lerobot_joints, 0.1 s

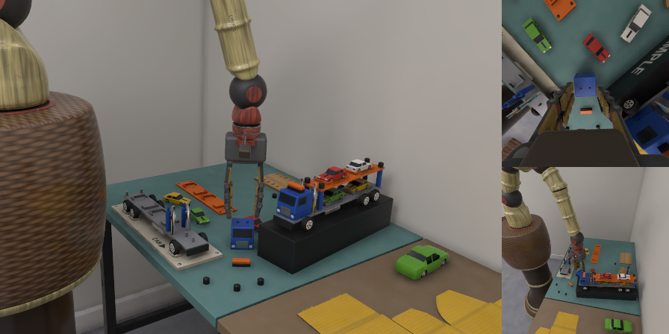R joints 28 26 52 86 1 16 -72, 458 -229 95, 0 0 -100, 68 -74 0, 50. Torso joints 399. Base. Camera -354 -944 573, 72 62 -33, 66 -75 4
{"j1.pos": 28.4, "j2.pos": 25.8, "j3.pos": 51.6, "j4.pos": 86.4, "j5.pos": 0.9, "j6.pos": 15.8, "j7.pos": -72.0, "grip.pos": 38, "t1.pos": 399.2, "forward.pos": 0.0, "left.pos": 0.0, "turn_left.pos": 0.0}

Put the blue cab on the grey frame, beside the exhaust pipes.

{"j1.pos": 28.5, "j2.pos": 26.2, "j3.pos": 51.7, "j4.pos": 86.2, "j5.pos": 0.8, "j6.pos": 15.4, "j7.pos": -71.9, "grip.pos": 55, "t1.pos": 399.2, "forward.pos": 0.0, "left.pos": 0.0, "turn_left.pos": 0.0}
